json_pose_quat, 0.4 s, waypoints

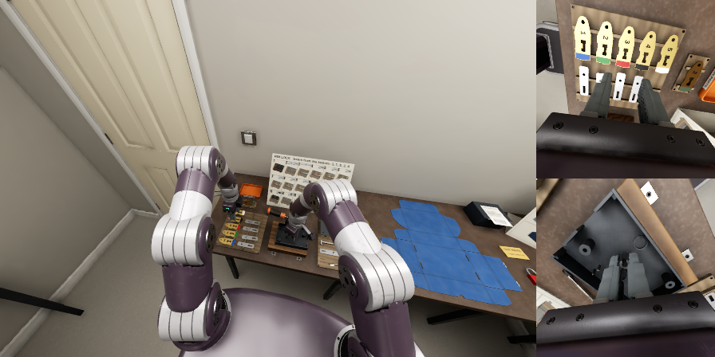R 445 -8 959, 0 1 -100, -87 48 0, 13. L 459 278 1031, 0 0 -100, 100 2 0, 38. Base. Camera 23 19 1745, 69 15 -70, 22 -98 0
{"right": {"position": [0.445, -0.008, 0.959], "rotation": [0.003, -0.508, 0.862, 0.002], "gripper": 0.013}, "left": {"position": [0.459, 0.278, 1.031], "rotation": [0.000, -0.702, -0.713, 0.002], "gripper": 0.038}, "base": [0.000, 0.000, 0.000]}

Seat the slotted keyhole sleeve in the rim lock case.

{"right": {"position": [0.443, -0.009, 0.967], "rotation": [0.002, -0.445, 0.896, 0.001], "gripper": 0.000}}
